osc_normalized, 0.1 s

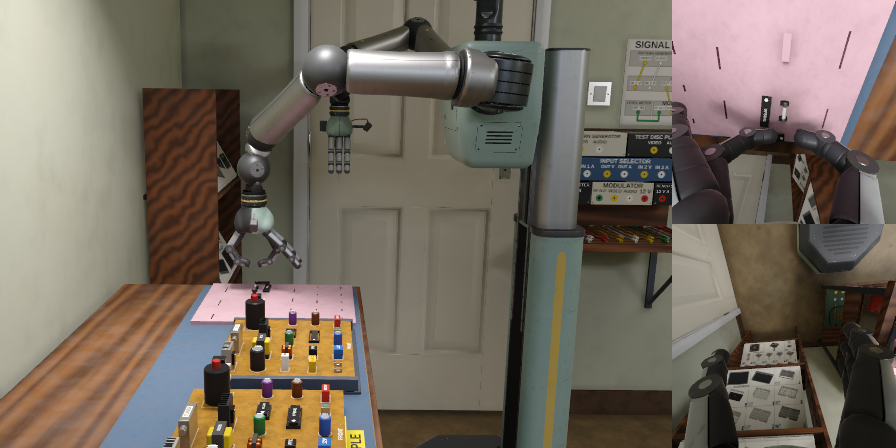R 391 -396 1022, 0 0 -100, 0 100 0, 126, tips 0 -75 145, 23 74 147, 0 74 147, -23 74 147. L 591 57 828, 0 0 -100, 100 2 0, 16, tips 0 20 129, 23 -102 129, 0 -14 130, -23 -102 129. Base. Camera 410 1599 1237, -1 -98 -19, -100 0 1

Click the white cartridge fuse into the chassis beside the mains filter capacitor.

[0.000, 0.000, 0.000, 0.000, 0.000, 0.000, -1.00, 0.000, 0.000, 0.000, 0.000, 0.000, 0.000, 0.000, 0.000, 0.000, 0.000, 0.000, 0.000, -0.002, -0.002, -0.054, 0.004, 0.005, -0.005, 0.79, 0.000, 0.000, 0.000, 0.000, 0.000, 0.000, 0.000, 0.006, -0.003, 0.000, 0.000, 0.000, 0.000, 0.000, 0.000]
